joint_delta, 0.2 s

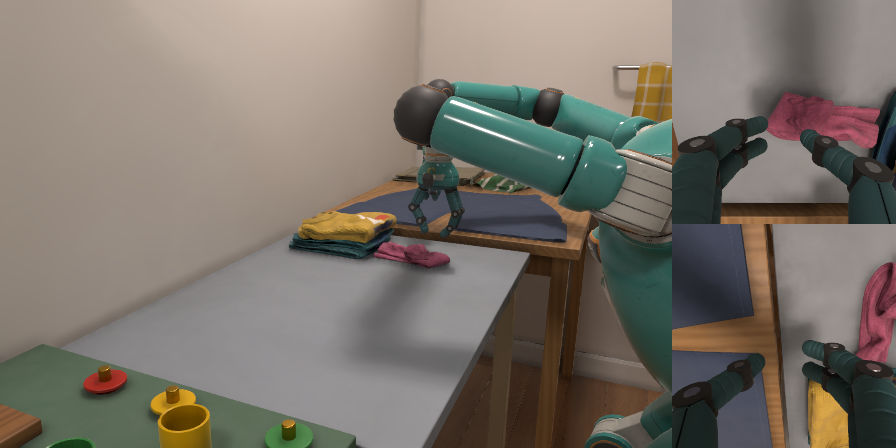R joints 126 64 -77 87 102 -95 -44, 575 -184 128, 1 0 -100, -10 100 0, 34, tips 0 -27 145, 12 25 147, -12 25 147. L joints 136 42 -89 94 -72 83 82, 494 -7 88, 0 1 -100, 100 7 1, 30, tips 0 24 145, 12 -23 147, -12 -23 147. Torso joints 328. Base. Camera 16 1133 425, 52 -81 -26, -84 -54 -1

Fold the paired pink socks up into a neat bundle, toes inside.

R500500500500500500500499t500500500i500500500m500500500 L499502500504500499502499t500500500i500500500m500500499
